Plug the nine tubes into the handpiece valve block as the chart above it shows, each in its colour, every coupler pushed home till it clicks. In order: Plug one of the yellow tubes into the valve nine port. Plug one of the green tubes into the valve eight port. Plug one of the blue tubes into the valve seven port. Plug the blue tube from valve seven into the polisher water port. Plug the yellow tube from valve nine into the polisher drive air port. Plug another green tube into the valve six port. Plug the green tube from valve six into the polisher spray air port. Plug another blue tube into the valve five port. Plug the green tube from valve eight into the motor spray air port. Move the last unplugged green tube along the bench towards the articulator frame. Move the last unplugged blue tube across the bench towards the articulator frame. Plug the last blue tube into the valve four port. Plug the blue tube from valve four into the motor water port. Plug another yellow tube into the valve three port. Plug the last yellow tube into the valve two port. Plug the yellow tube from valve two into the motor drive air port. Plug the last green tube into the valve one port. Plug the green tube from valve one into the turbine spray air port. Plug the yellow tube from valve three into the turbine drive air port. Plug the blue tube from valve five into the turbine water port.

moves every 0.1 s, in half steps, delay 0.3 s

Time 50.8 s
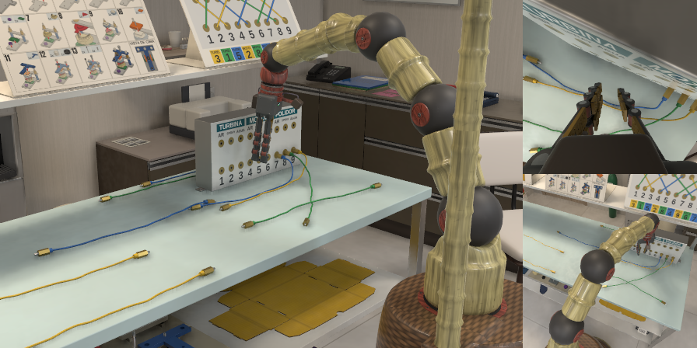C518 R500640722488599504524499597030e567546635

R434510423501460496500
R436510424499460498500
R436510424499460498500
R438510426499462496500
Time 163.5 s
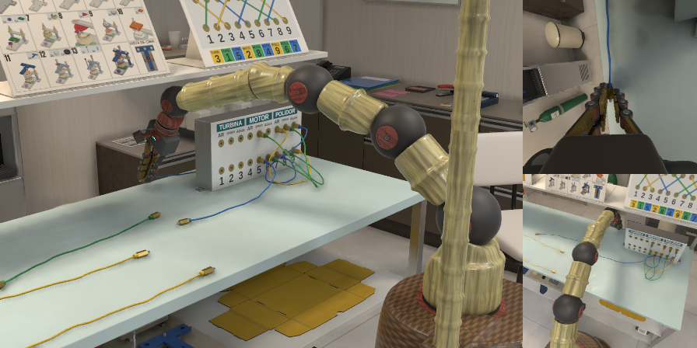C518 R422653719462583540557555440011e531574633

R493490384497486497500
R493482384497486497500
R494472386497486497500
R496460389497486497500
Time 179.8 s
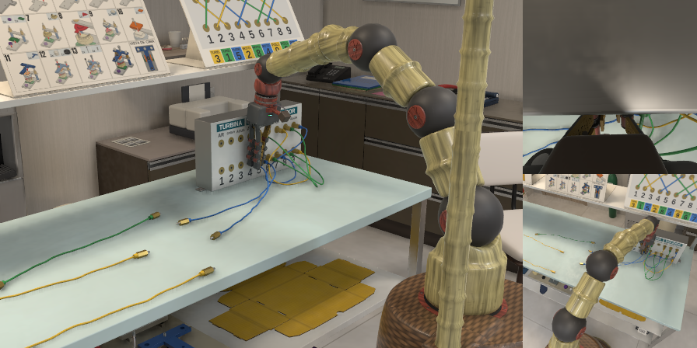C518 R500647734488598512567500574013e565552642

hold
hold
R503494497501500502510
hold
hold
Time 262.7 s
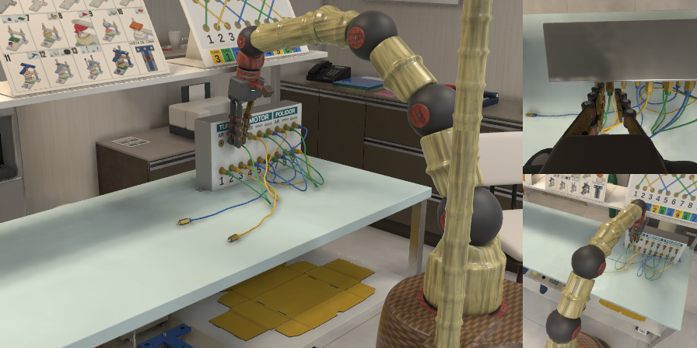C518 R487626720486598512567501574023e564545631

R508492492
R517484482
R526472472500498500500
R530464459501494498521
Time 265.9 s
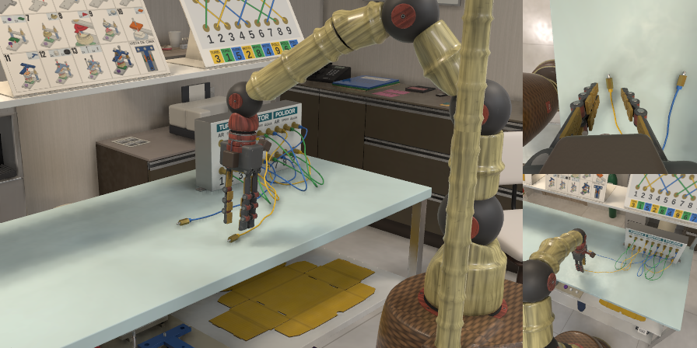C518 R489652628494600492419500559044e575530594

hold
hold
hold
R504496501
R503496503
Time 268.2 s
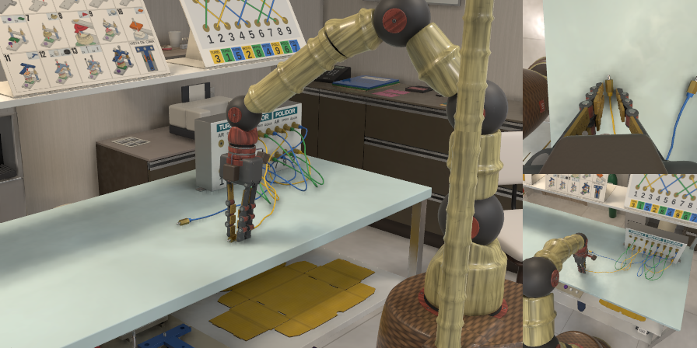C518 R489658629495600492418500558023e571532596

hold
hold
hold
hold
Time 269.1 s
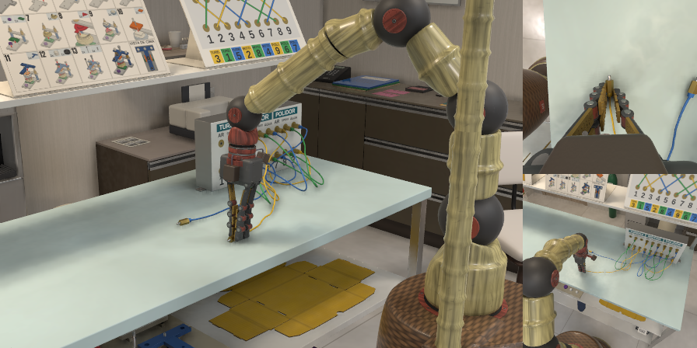C518 R489658629495600492418500558013e571532596

R505458535500518500500
R503462549498526499500
R502464559498532501500
R504466566498536501500
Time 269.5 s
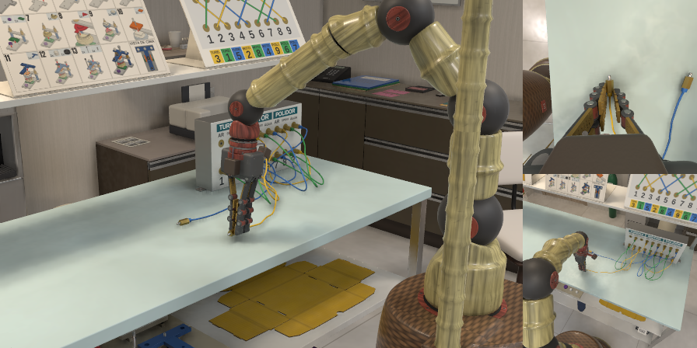C518 R489654630494599492420500560013e574531595

R503464569499538502500
R504464568499540502500
R503462565501540502500
R503458563501538502500
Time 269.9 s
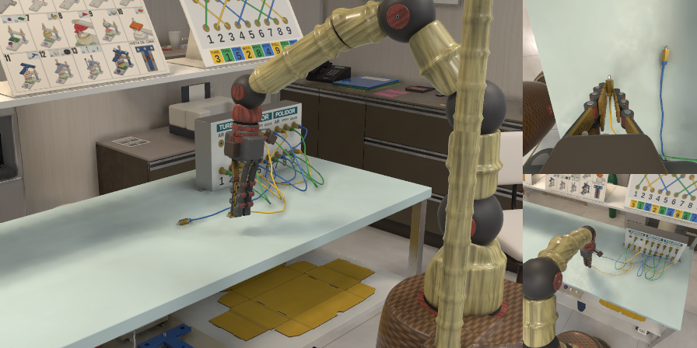C518 R489647642492599492435501576013e575530598

R503454563499538502500
R504454561499540502500
R502454561499540502500
R502452561502538501500
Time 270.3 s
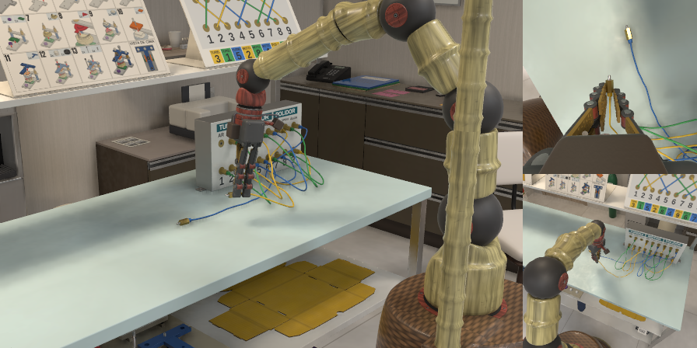C518 R489640655488599495458500591013e576530602

R504452561500538500500
R504452561499538502500
R504456561501538504500
R503464563501540502500
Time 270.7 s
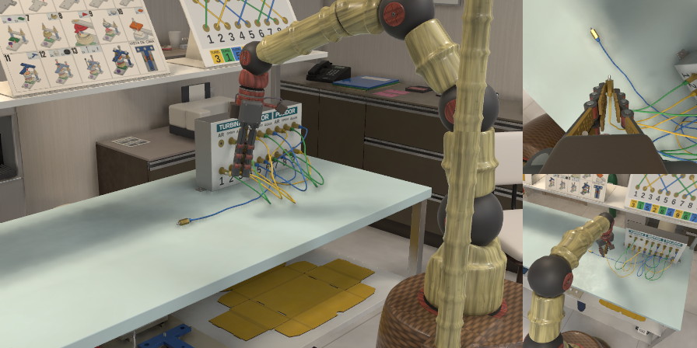C518 R490631668486599498485500599013e576530605

R502474567501540502500
R503482571501538502500
R502490573501538502500
R502494573501538502500
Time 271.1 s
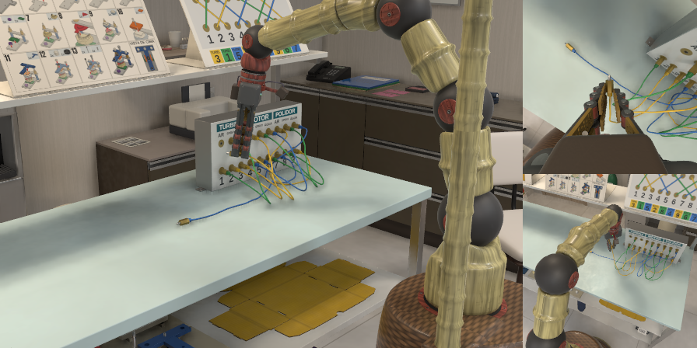C518 R490621682485599502517501599013e574531611

R500504568501540502500
R493510562503538503500
R485520552504534501500
R478526542502530501500
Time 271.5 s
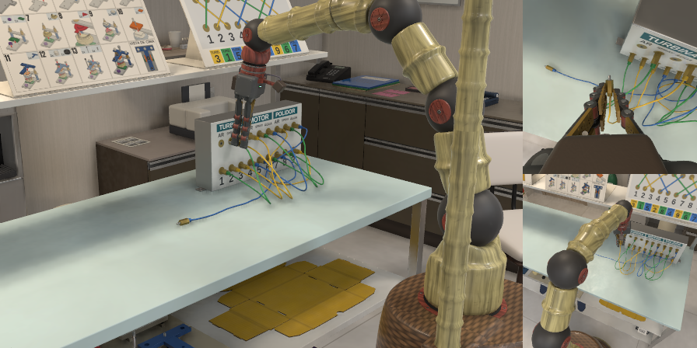C518 R490620698485599506543501590013e571535618

R475524530502522501500
R479516523501514502500
R486506513
R494502507
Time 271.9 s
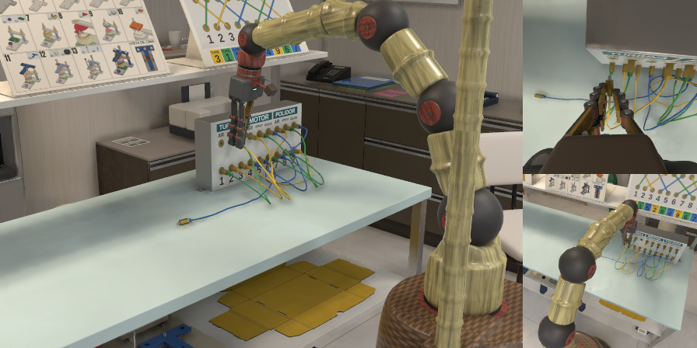C518 R486625708486599511563500577013e565541625

R497496503
hold
hold
hold
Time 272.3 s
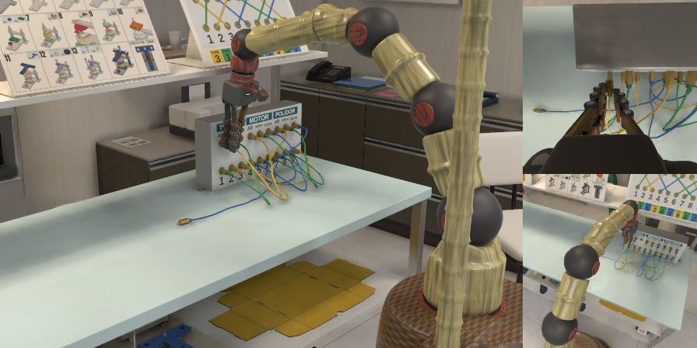C518 R483627711486598512566500575013e563542627

hold
hold
R503498497
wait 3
R498494501
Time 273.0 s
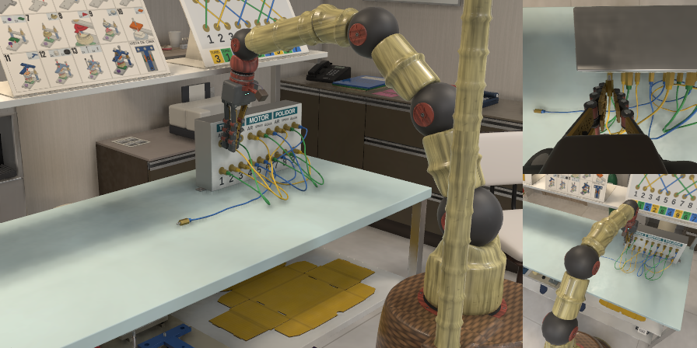C518 R483628711486598512566501575013e563542626

R495494505501500498500
R492496506
R493496509
R496486507
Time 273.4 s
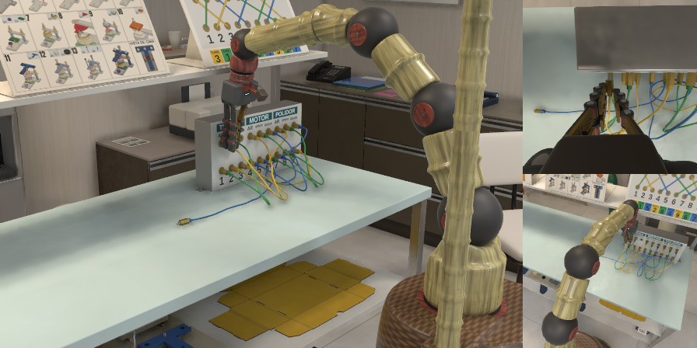C518 R482627711486598512566500575013e563543627

R495480505501500502500
R492480506
R492484508
R491490510
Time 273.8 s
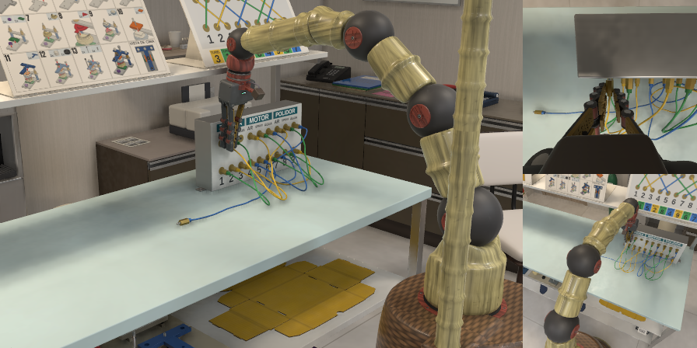C518 R481627712488599511566500575013e561544629

R491494510
R491496510
R491496510
R492498508
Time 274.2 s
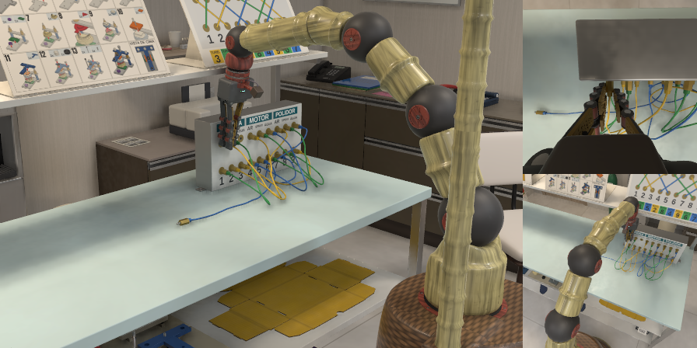C518 R481626713488599511566500575013e560545630

R494498507
R492496508
R491494510
R489494509
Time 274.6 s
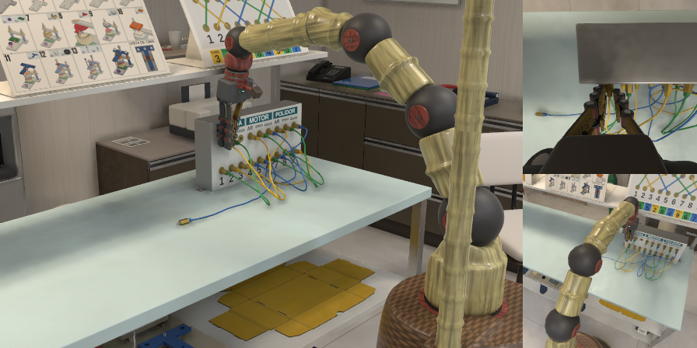C518 R480627714487599511566500575013e560546630

hold
hold
R497494503
R503494497
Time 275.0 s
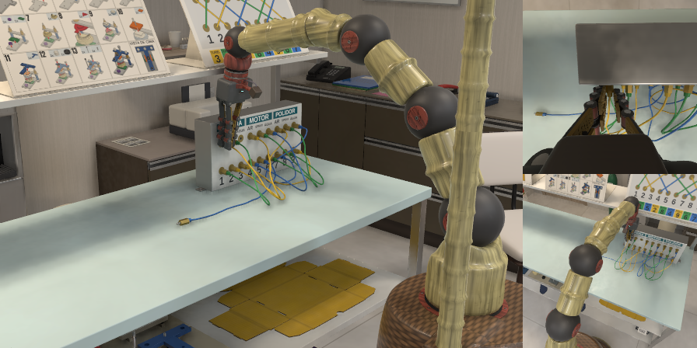C518 R480627714488599510566500575013e559547631

R505494495
hold
hold
R503492497500500500510
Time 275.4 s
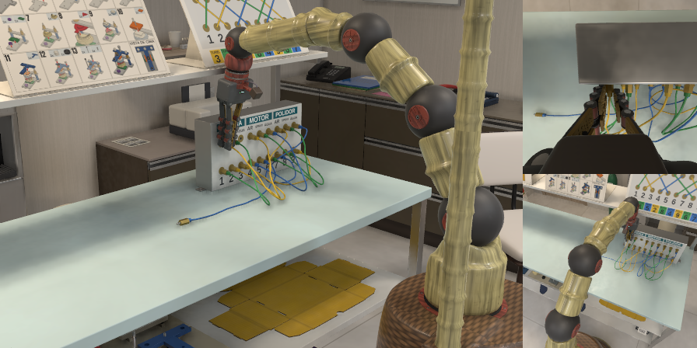C518 R480627714487598512567500575013e560546630

hold
hold
hold
hold
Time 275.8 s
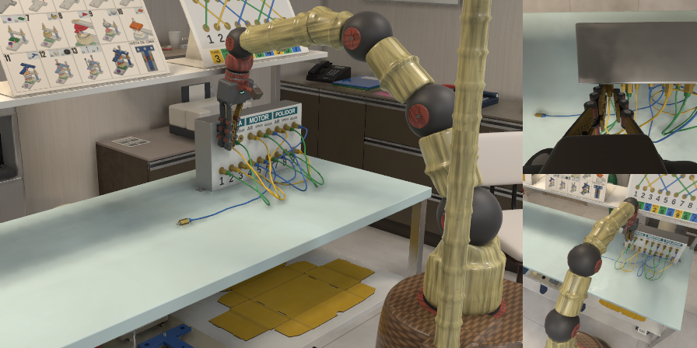C518 R480627714487598512567500575014e561545629

R502500501
hold
R507494496
R514488487
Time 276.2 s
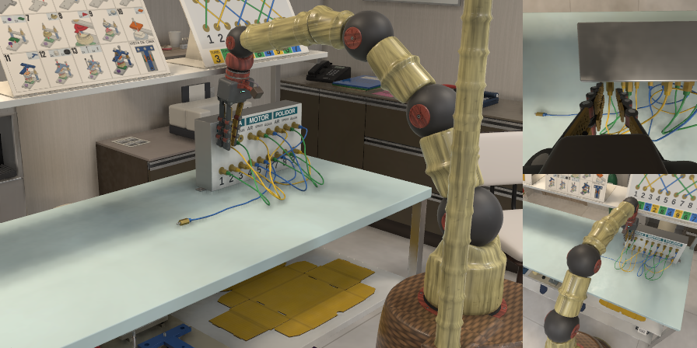C518 R480626713487598512566500575023e561544629

R523478477
R528468468500496500521
R521462456500490500500
R509464446500482500500
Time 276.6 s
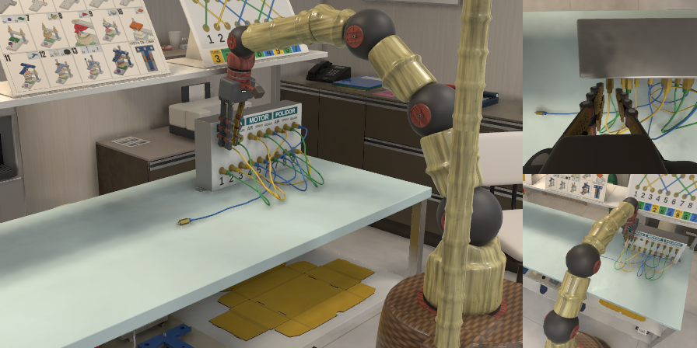C518 R482625712487598512566500575023e562543628

R491480437499474498500
R475492433499466498500
R466506430499460498500
R464508430499458498500
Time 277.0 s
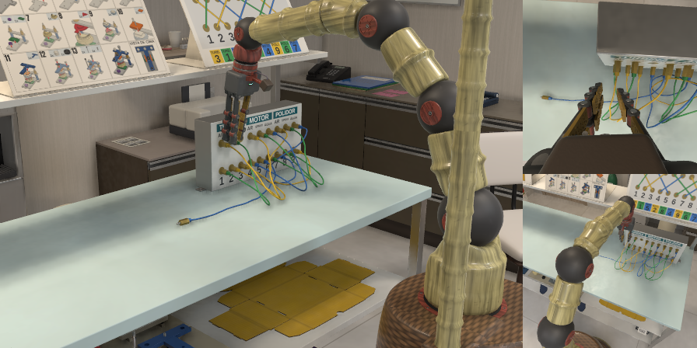C518 R485619703485598511559500580031e567537621

R466510428499460498500
R464512428499460498500
R466512430499458498500
R465516432499458498500
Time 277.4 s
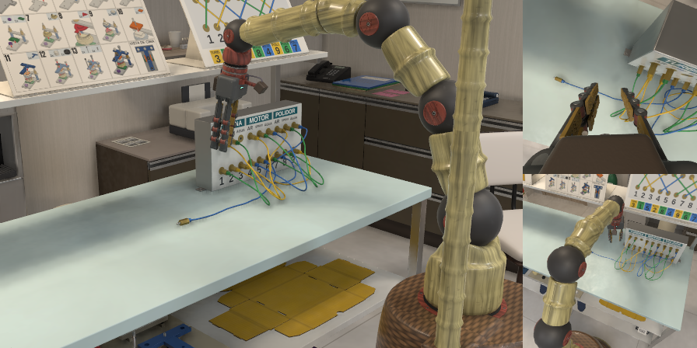C518 R477620688485599507535499594044e566536616

R468522437499460498500
R471532440499460498500
R473542447499460498500
R477552450499458498500
